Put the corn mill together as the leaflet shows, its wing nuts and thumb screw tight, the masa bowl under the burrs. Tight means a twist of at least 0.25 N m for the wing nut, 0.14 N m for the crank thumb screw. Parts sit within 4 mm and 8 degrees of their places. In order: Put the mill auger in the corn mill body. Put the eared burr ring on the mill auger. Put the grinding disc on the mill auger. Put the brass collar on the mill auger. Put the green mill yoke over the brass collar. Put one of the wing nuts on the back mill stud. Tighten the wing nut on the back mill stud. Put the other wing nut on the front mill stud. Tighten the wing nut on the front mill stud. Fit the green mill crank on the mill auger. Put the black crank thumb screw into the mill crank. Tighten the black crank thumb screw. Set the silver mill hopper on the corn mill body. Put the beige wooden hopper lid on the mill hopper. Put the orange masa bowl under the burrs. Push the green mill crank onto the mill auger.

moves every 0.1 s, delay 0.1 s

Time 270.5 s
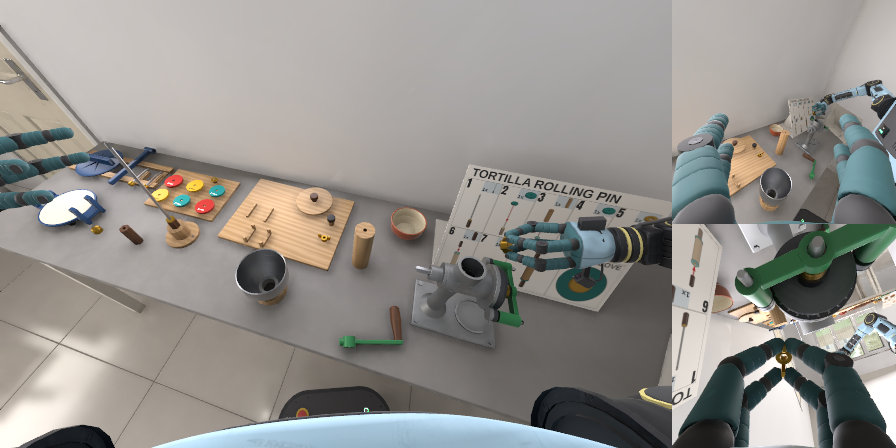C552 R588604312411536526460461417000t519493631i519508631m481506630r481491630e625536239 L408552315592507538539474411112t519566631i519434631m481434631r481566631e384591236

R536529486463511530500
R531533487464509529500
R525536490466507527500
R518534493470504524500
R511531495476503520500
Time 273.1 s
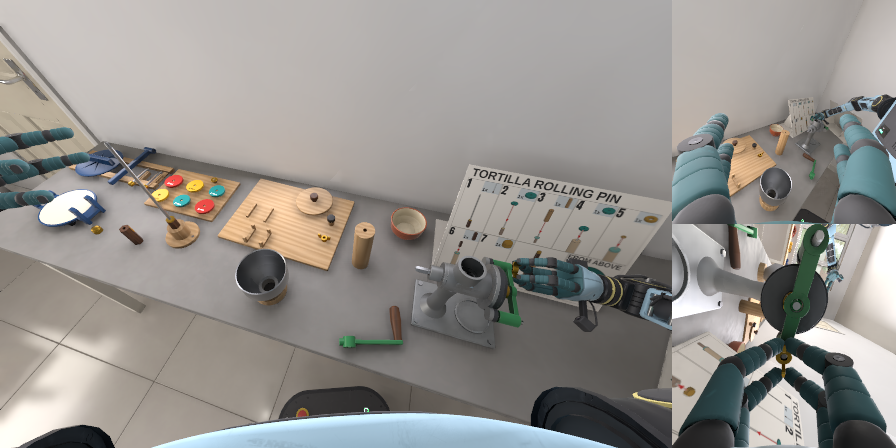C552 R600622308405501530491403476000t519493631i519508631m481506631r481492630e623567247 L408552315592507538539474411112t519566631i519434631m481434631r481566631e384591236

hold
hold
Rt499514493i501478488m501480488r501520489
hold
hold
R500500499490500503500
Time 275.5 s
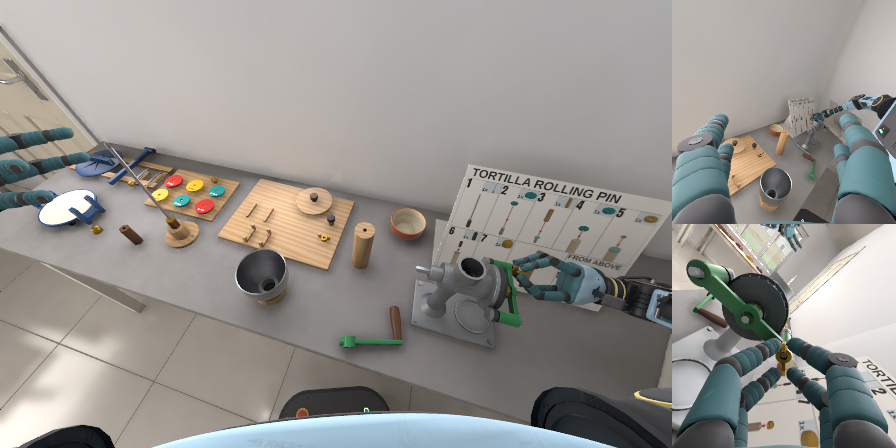C552 R600622308406505535520426564009t518488631i519513631m481512631r481487630e624563246 L408552315592507538539474411112t519566631i519434631m481434631r481566631e384591236

R503494499496515487500i500508500
R503494499496515487500
R503494499496514487500r500499500
R503495498497512489500
R502496498498509492500
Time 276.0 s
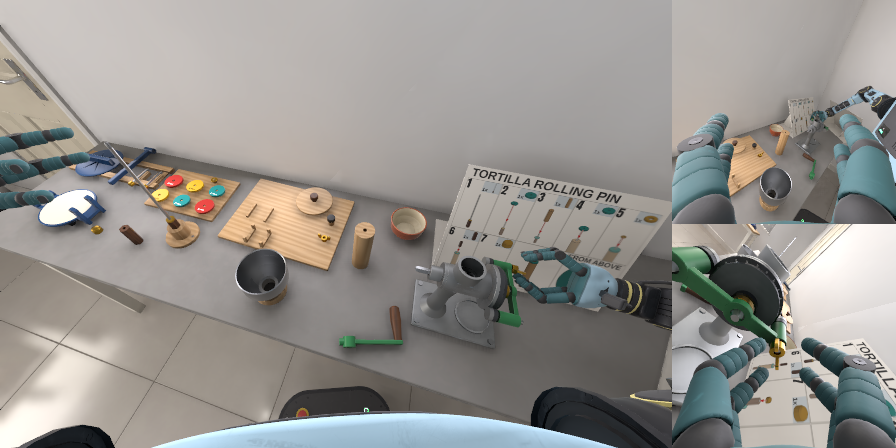C552 R602621309417523552520426564036t519474631i519526631m481525631r481474631e626546242 L408552315592507538539474411112t519566631i519434631m481434631r481566631e384591236

R502495499499506494500
R502491502
R502487507501501498500
R503485511502500499500
R504487516
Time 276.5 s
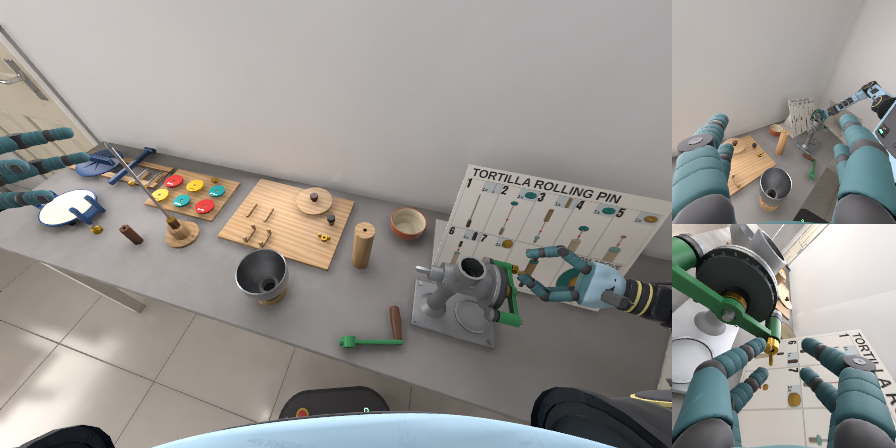C552 R603618310424530558519426564036t519474631i519526631m481526631r481474631e625538240 L408552315592507538539474411112t519566631i519434631m481434631r481566631e384591236

R505492519503500500500
R505500520503500500500t499504500
R505508519503501499500
R504514515503501499500t499505499
R503520509503501499500t499503499
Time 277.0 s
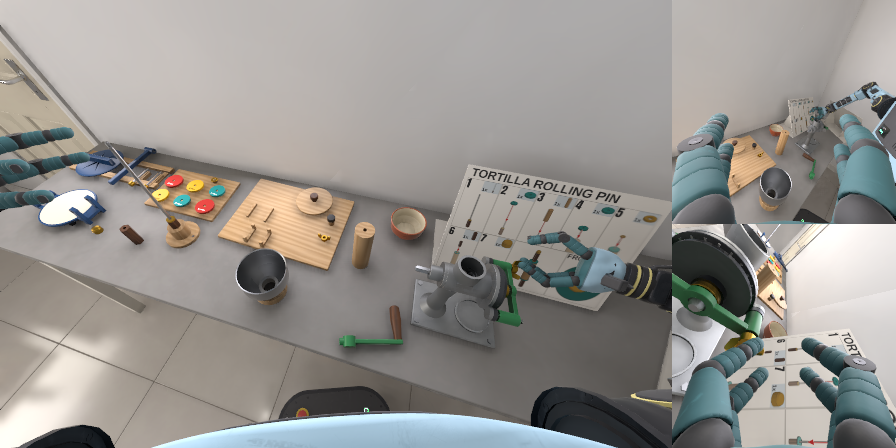C552 R605616317424529558518423562037t519473631i519526631m481526631r481474631e625541242 L408552315592507538539474411112t519566631i519434631m481434631r481566631e384591237

R501522500503500499500t499501500
R498521492503500499500t500499501
R495516485503500499500t500497501
R493510479503501499500t500494501
R492502477503501499500t500493501
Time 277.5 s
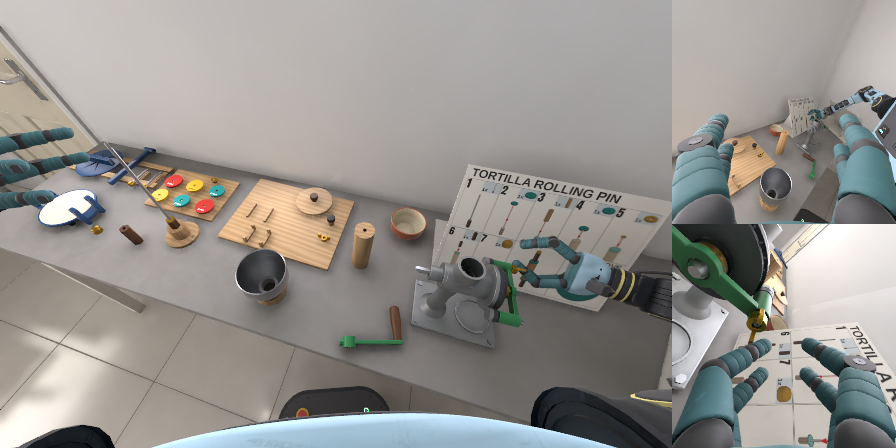C552 R605623317425527560518421559030t518480630i519526631m481526631r481474631e626548242 L408552315592507538539474411112t519566631i519434631m481434631r481566631e383591236

R492494477503500499500t500492502
R493486481503500499500
R495480486503500499500t501496501
R497477494503500499500
R500477502503499499500t501501499
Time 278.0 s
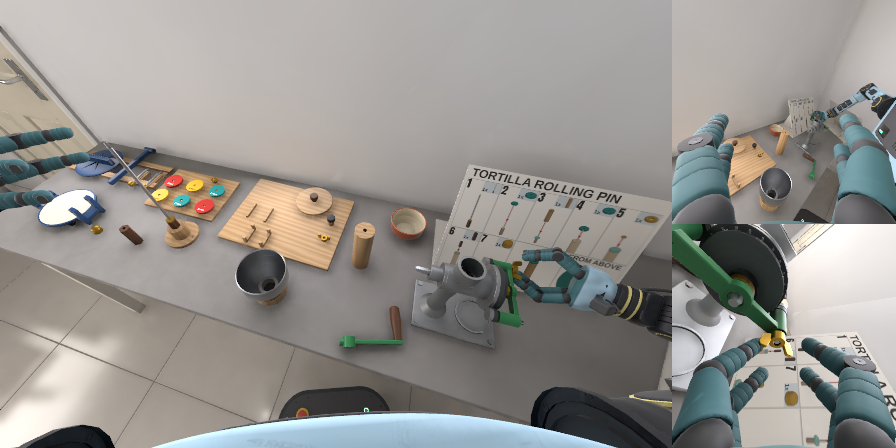C552 R603621310426526561517419555039t518471632i519526631m481526631r481474631e625541241 L408552315592507538539474411112t519566631i519434631m481434631r481566631e384591236

R502480510503499500500
R504485516503499500500t500505499
R505493519503500500500t500506499
R506501521503500499500t500508499
R506509521504501499500t499511499
